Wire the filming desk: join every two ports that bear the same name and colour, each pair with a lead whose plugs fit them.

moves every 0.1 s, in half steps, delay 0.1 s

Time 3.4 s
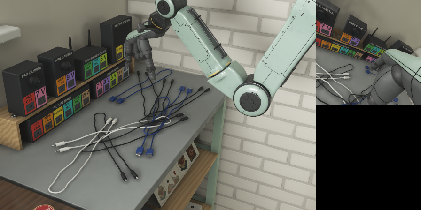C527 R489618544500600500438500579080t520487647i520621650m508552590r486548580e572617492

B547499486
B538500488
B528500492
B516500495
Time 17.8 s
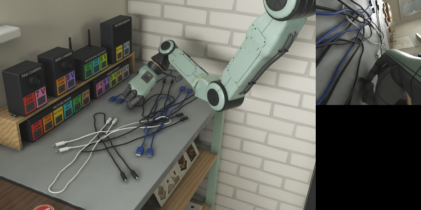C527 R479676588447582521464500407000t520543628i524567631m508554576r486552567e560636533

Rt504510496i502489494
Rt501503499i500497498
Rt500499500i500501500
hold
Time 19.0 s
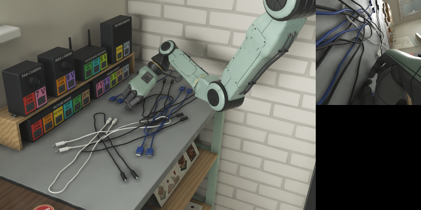C527 R479677588446582521464500407014t522533629i523580630m508553582r486549574e561636533

R500482500t500502500m500499506r500500504
R498474501i500498500
R500472500500504500500
R504472499500520500500
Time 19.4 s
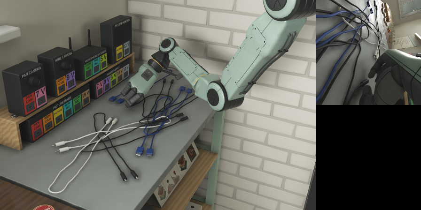C527 R479673588446582521463500407011t522535629i523578630m508553589r486548579e560636533

R506476500500538500500
R508482499500556500500
R508486499500566500500
R508488497500570500500
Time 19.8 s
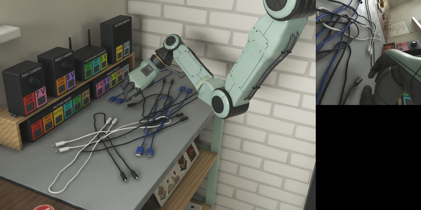C527 R481668589455582534440500420010t522535629i523577630m508552589r486548580e565641525

R508490499500570500500
R508492499495566497500
R509492501485562494500
R507494502475560494500
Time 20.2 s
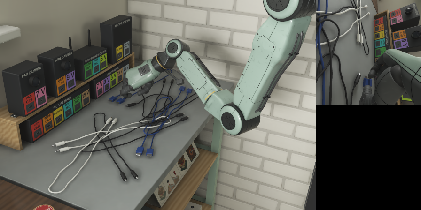C527 R484666589479584550408500461010t522535629i523577630m508552589r486548580e570646512

R507494502469558496500
R507494502466558499500
R509494501463558502500
R509494501462558506500
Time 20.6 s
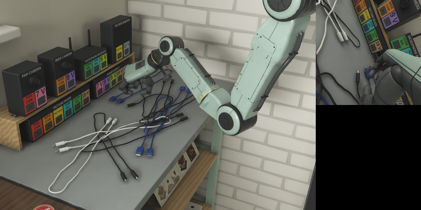C527 R487665589501594534400499506010t522535629i523577630m508552589r486548580e567645512

R511496503463560510500
R511496503467560515500
R511496501468558519500
R510498499472558522500
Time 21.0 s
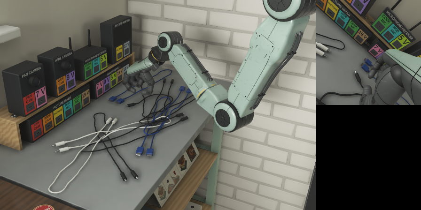C527 R489664588503600505413500549010t522535629i523577630m508552589r486548580e565644515

R511498501473560526500
R510500499476560529500
R510500499480558530500
R509500497484558533500
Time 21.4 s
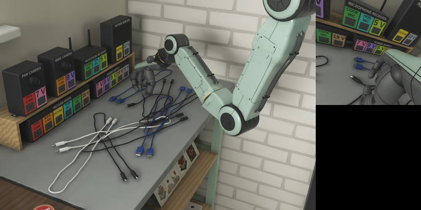C527 R490663588481597488444500583010t522535629i523577630m508552589r486548580e569646511

R509502497486558534500
R509502497492554528500
R506504498498548520500
R504508499499534511500
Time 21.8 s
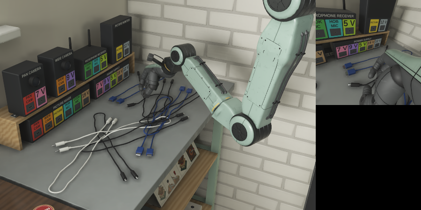C527 R491663587454588492484500599010t522535629i523577630m508552589r486548580e576648501

R501508497499522503500
R502506499
hold
R500500500500500500500
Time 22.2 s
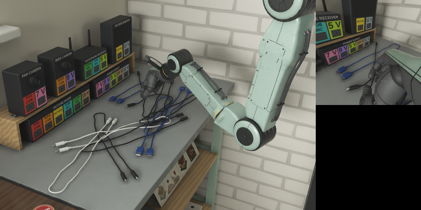C527 R492665587449586501502500600010t522535629i523577630m508552589r486548580e578649497

hold
hold
R498502501500492500500
R495504504500482500500
R491508505500470500500
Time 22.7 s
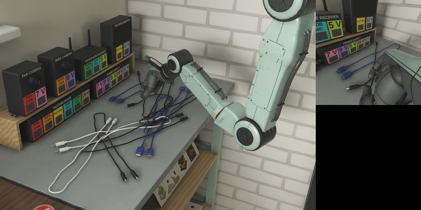C527 R492665587449586500500500600010t522535629i523577630m508552589r486548580e578649498

R487512504500462500500
R480516504500456500500
R475522506500452500500
R471528508500458500500
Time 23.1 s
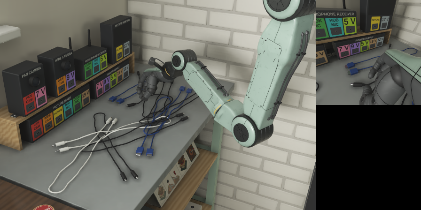C527 R489667588452586486473500596010t522535629i523577630m508552589r486548580e576648502

R469532508501466502500
R477536506501480502500
R486536503
R494530500500500500500
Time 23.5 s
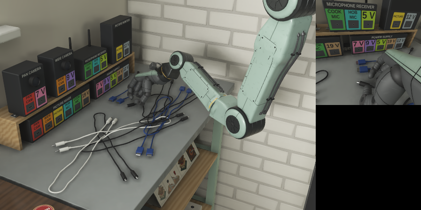C527 R483675589456586474449500586010t522535629i523577630m508552589r486548580e573647509

R499520498
R502510499
hold
R500508500i500498500
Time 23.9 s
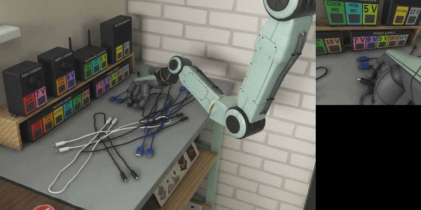C527 R482678589456586474449500586010t523536628i523577630m508552589r486548580e573647509

Rt500503499i501496499m500500497r500501497
Rt500506498i501494497m500500496r500500496
Ri501495498
Rm500500496r500500497
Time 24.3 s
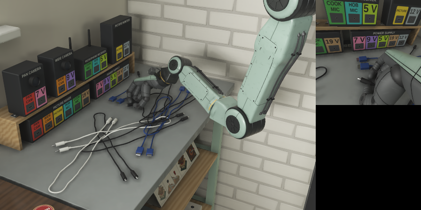C527 R482678589456586474449500586006t523538627i524574629m508553587r486549577e573647509

R499498498t499501501m500500496r500500497
R501492497t499501501i500499501m500500496r500500497
R500482500m500500496r500501497
R500478500m500500496r500501497
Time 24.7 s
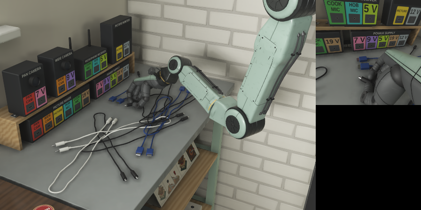C527 R482678589457586474449500586001t523541627i525571628m508553582r486549574e573647509

R500484500t499499502i499501502m500500507r500500506
R500494500t500503502i500498502m500500510r500499508
Rt500504501i500497501
Rt500505500i501495500
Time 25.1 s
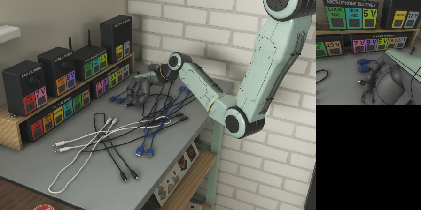C527 R482675589456586474449500586001t522542629i524571631m508552586r486549577e572647510

Rt500505500i501495500
Ri501495500
Rt500495500i499505500
Rt500490500i498510500
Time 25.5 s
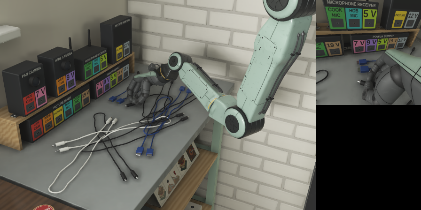C527 R482675589456586474449500586000t522548629i525565631m508553589r486549580e572647510

Rt500489500i498512500
hold
Rt500496500
hold
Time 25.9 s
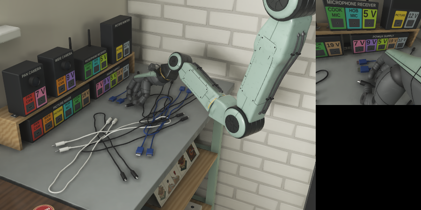C527 R482675589456586474449500586008t522537629i523576631m508553590r486549580e572647510

R503492501
R508474504500502500500
R518458509
R532450515500504500500
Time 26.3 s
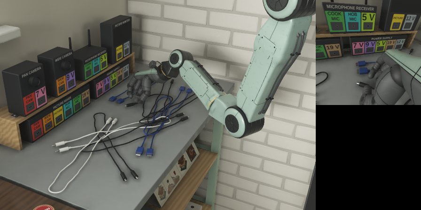C527 R483671589456586475450500586010t522536629i523577631m508553590r486549580e572646510

R535458518500506500500
R528480516
R518498509500502500500
hold
